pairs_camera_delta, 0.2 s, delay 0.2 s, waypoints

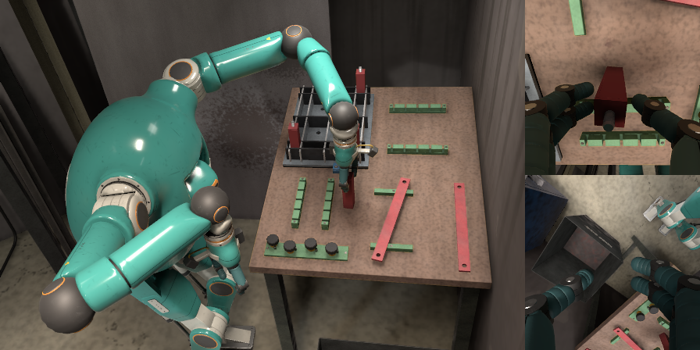R -62 222 1241, 14 71 69, -53 -54 66, 39, tips 0 -29 146, 12 27 147, -12 27 147. L 235 13 1612, 15 67 72, -29 73 -62, 40, tips 0 29 146, 12 -27 146, -12 -28 147. Base. Camera 1267, -14 -71 -69

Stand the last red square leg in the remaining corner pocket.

R: position x=+0 y=+0 z=+1 grip=+1 thumb thumb_x=+0 thumb_y=+0 thumb_z=+0 index index_x=+0 index_y=+0 index_z=+0 middle middle_x=+0 middle_y=+0 middle_z=+0 | L: position x=+0 y=+0 z=+0 grip=-13 thumb thumb_x=+0 thumb_y=-7 thumb_z=+0 index index_x=+0 index_y=+6 index_z=+0 middle middle_x=+0 middle_y=+6 middle_z=+0 | base forward=+0 left=+0 turn_left=+0.0
